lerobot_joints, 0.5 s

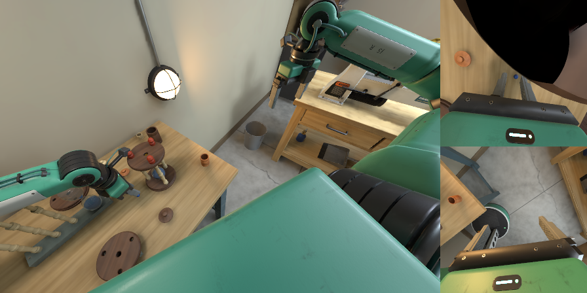R joints 150 83 -129 122 -73 104 -141, 408 -436 280, 0 0 -100, 0 -100 0, 110. L joints 87 49 -102 125 77 -69 13, 462 151 44, 8 -17 -98, -91 -42 0, 30. Torso joints 601. Base. Camera 122 -36 567, 56 -29 -78, -46 -89 0
{"right_j1.pos": 150.1, "right_j2.pos": 82.5, "right_j3.pos": -128.8, "right_j4.pos": 121.7, "right_j5.pos": -72.9, "right_j6.pos": 104.1, "right_j7.pos": -141.2, "right_grip.pos": 100, "left_j1.pos": 86.6, "left_j2.pos": 48.7, "left_j3.pos": -101.9, "left_j4.pos": 125.4, "left_j5.pos": 77.0, "left_j6.pos": -69.3, "left_j7.pos": 13.3, "left_grip.pos": 27, "t1.pos": 601.5, "forward.pos": 0.0, "left.pos": 0.0, "turn_left.pos": 0.0}

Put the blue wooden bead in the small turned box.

{"right_j1.pos": 150.1, "right_j2.pos": 82.5, "right_j3.pos": -128.8, "right_j4.pos": 121.7, "right_j5.pos": -72.9, "right_j6.pos": 104.1, "right_j7.pos": -141.2, "right_grip.pos": 100, "left_j1.pos": 83.6, "left_j2.pos": 48.8, "left_j3.pos": -103.4, "left_j4.pos": 125.8, "left_j5.pos": 72.7, "left_j6.pos": -67.6, "left_j7.pos": 14.6, "left_grip.pos": 27, "t1.pos": 601.5, "forward.pos": 0.0, "left.pos": 0.0, "turn_left.pos": 0.0}
